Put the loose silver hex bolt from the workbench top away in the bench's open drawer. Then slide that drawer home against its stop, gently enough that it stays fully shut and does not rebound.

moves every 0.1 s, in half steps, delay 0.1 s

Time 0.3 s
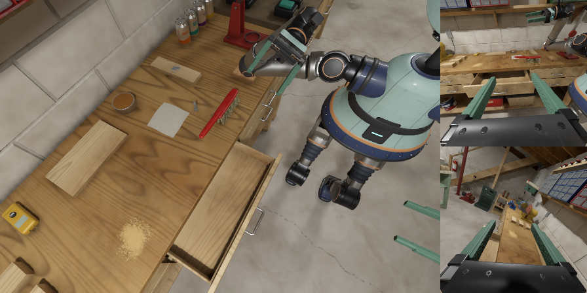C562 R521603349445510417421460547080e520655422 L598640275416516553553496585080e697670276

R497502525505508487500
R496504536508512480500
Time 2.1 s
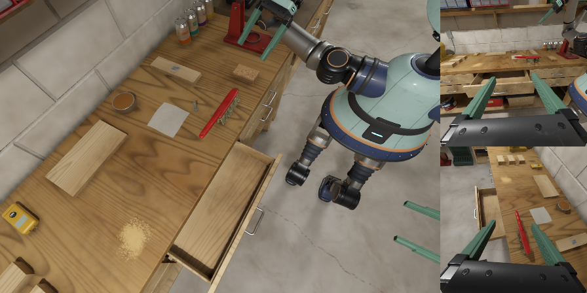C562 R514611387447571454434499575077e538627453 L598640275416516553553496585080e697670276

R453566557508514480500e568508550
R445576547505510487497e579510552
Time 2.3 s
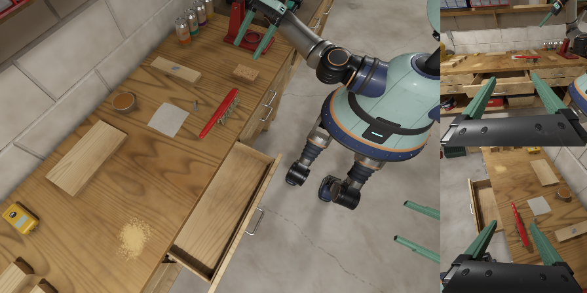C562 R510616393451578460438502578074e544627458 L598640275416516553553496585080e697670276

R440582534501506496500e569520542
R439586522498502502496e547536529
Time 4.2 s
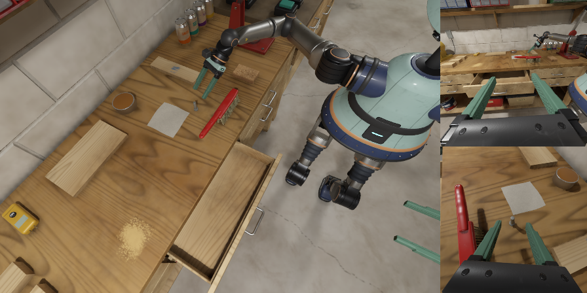C562 R468675406445572457438500579054e560647468 L598640275416516553553496585080e697670276

R490522490
R484536485500500500494
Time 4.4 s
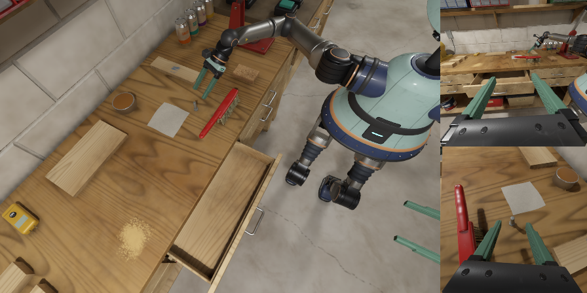C562 R467676405445572457438500579051e560647468 L598640275416516553553496585080e697670276

R482542482
R482538483498500500494e481512490
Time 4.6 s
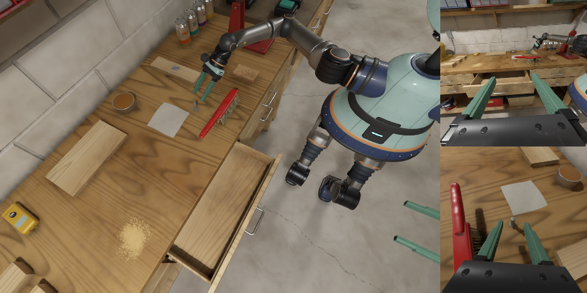C562 R466680404445572457438500579045e559647467 L598640275416516552553496585080e697670276

R483530487
R483524487500500500494
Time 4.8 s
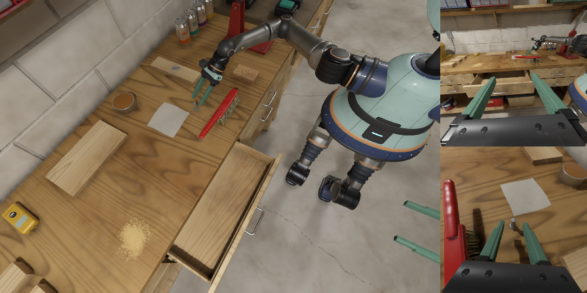C562 R464684402445572457438500579039e557648466 L598640275416516553553496585080e697670276

R485522487
R488518490500500500494
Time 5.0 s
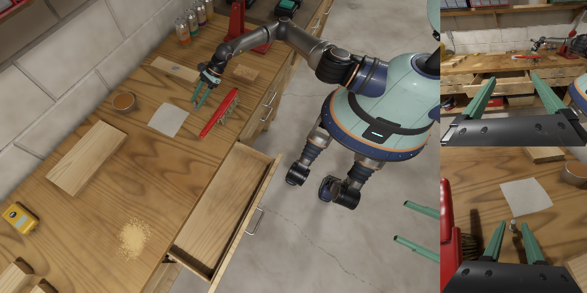C562 R462687401446572457438500578033e555648465 L598640275416516552553496585080e697670276

R490514494
R495508495
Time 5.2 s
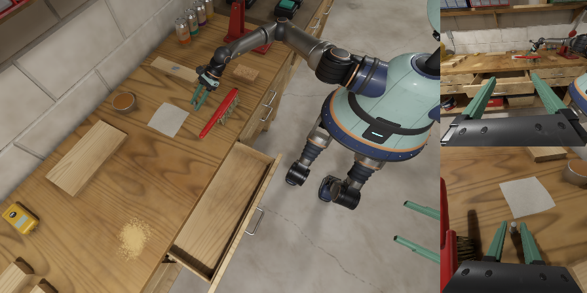C562 R460689399446572457438500579027e553648464 L598640275416516552553496585080e697670276

hold
hold
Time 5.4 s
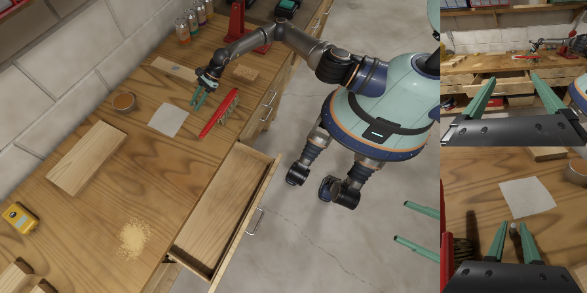C562 R460690399446572457438500578027e553648464 L598640275416516553553496585080e697670276

R500498500500500500494
hold
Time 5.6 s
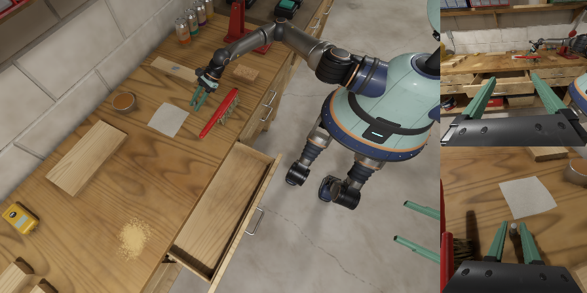C562 R460690399446572457438500578027e552648464 L598640275416516553553496585080e697670276

R500500500500500500494
hold
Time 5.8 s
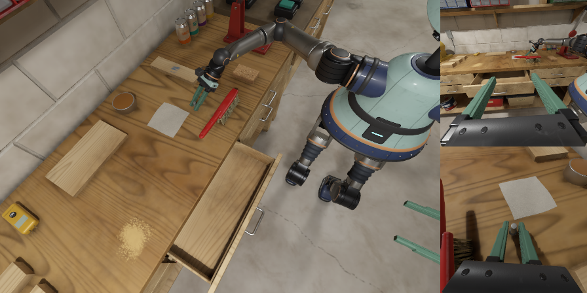C562 R460690399446572457438500578021e552648464 L598640275416516553553496585080e697670276

R500500500500500500495
hold
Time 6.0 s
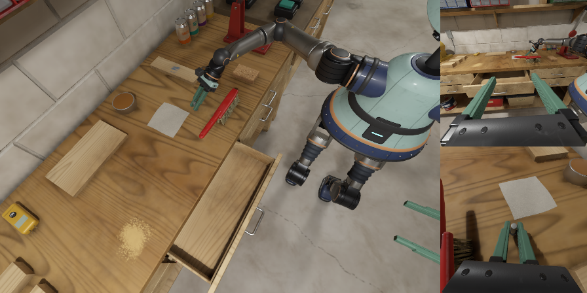C562 R460690399445572457438500578015e552648464 L598640275416516553553496585080e697670276

R500500500500500500497
hold
R500498500500500500497
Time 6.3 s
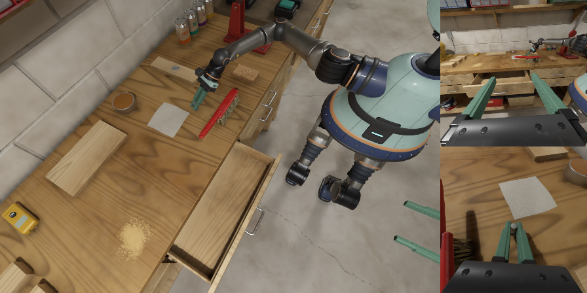C562 R460690399445572457438500578011e552648464 L598640275416516553553496585080e697670276

R500488500500500500497
R500474500500500500497
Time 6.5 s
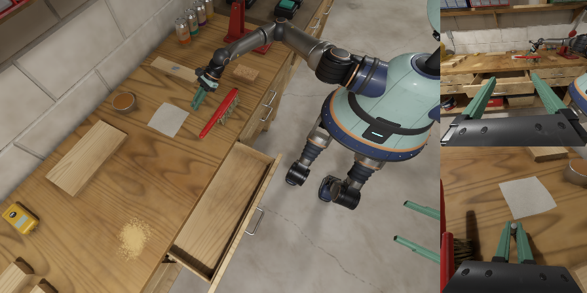C562 R460689399445572457438500579011e552648464 L598640275416516553553496585080e697670276

R500454500500500500497
R500438500500500500497e493492497
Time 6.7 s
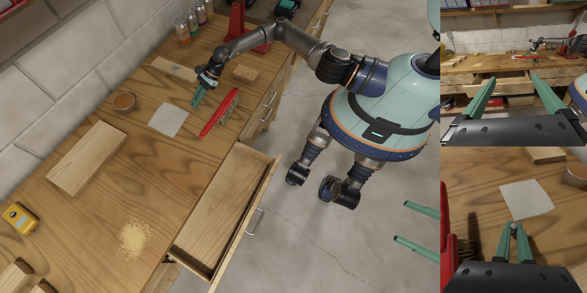C562 R460686399446572457438500578011e552648464 L598640275416516553553496585080e697670276

R502428500500500500497e491494496
R503428495500500500497e489492494
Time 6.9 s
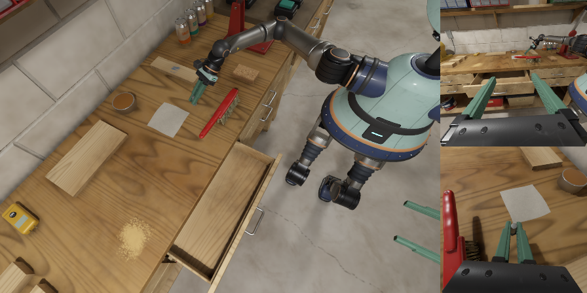C562 R460677399445572457438500578011e551646464 L598640275416516552553496585080e697670276

R503440487500500500497e484490491
R505456478500500500497e484490491
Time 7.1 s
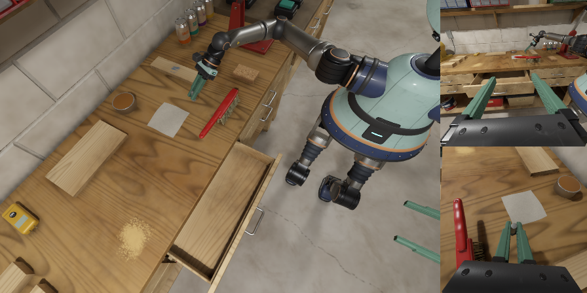C562 R460671398445572457438500578011e551646464 L598640275416516553553496585080e697670276

R505472478500500500497e488498492
R503482485500500500497e488498492
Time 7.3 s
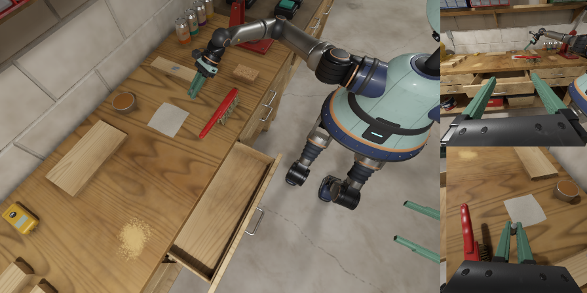C562 R461667396446572457438500579011e549645463 L598641275416516553553496585080e697670276

R500492492500500500497
R502500498500500500497
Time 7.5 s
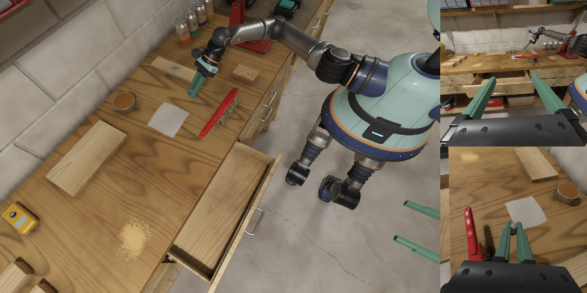C562 R461666394446572457438500579011e548645462 L598641275416516553553496585080e697670276

R502498500500500500497
R500500500500500500497
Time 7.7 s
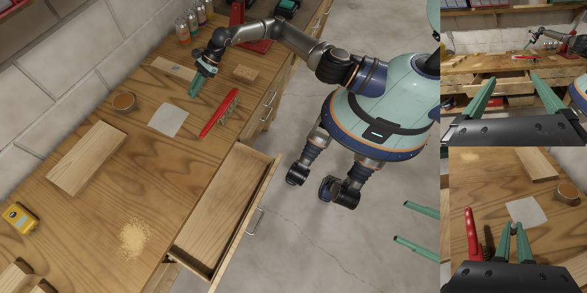C562 R461666394446572457438500579011e548644462 L598640275416516553553496585080e697670276

R500500498500500500497
R505500485500500500497
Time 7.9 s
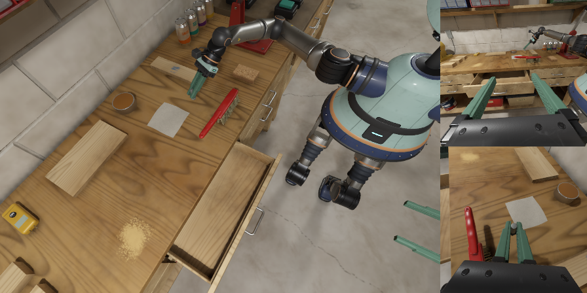C562 R461666394446572457438500579011e548644462 L598640275416516553553496585080e697670276

R511500467500502500497
R518500443500504500497
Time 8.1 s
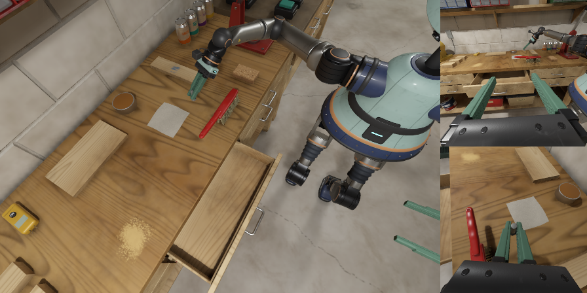C562 R462666392446572457438500579011e548644462 L598640275416516552553496585080e697670276

R524500423500504500497
R529498410500504500497
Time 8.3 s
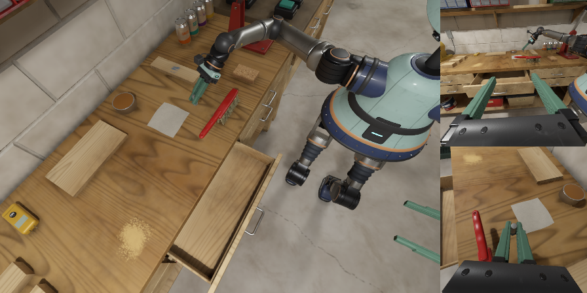C562 R464666385445572458440500580011e546643460 L598640275416516552553496585080e697670276

R532498405500504500497
R534498402500504500497
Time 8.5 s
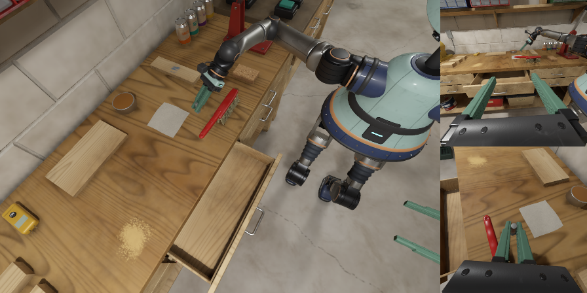C562 R468666375444572459441500581011e542641458 L598640275416516553553496585080e697670276

R533500400500504500497
R533500400498506500497
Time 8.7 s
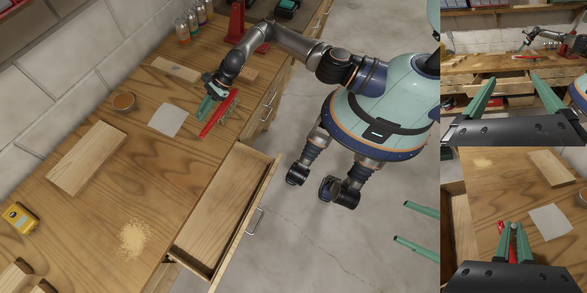C562 R471666365444572460442500581011e537640453 L598640275416516552553496585080e697670276

R533500400498506500497
R533498400500504500497
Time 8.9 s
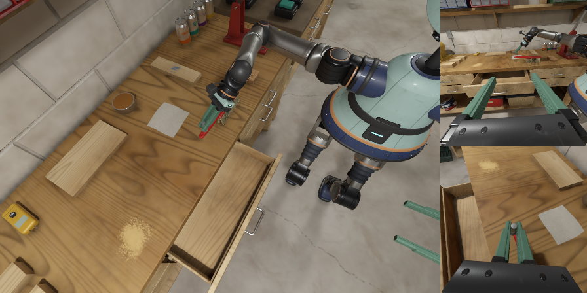C562 R476666351442572461444500583011e528639443 L598640275416516552553496585080e697670276

R533500400500504500497
R532500403500504500497
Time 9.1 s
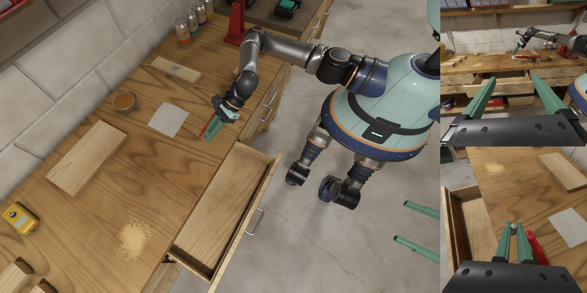C562 R479666343442572462445500584011e525638438 L598640275416516552553496585080e697670276

R531498401498504500497e462492402
R531500401498506500497e469490398
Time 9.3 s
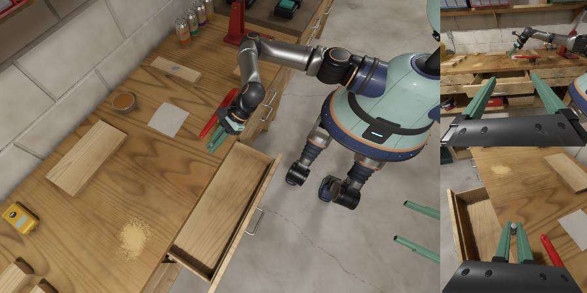C562 R483666333442572463446500584011e520638428 L598640275416516552553496585080e697670276

R532506403e477490396
R527528418500504500497
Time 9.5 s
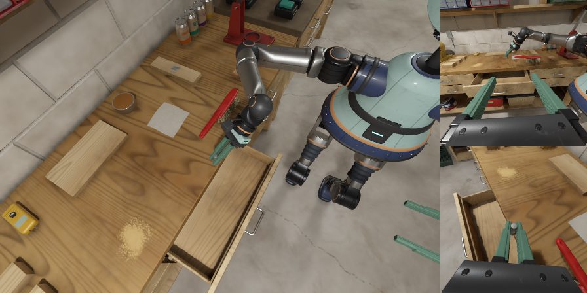C562 R486666322441572464448501586011e516637417 L598641275416516552553496585080e697670276

R519550436500504500497
R508574463
